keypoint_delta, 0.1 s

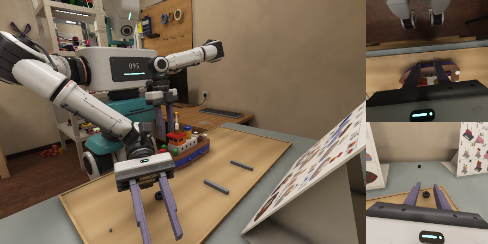R -44 285 247, 35 42 -84, -92 0 -38, 44. L -73 245 687, 8 99 -7, 65 0 76, 44. Base. Camera 1161, -1 29 96, 100 3 0

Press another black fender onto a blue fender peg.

R500501500 B500500500
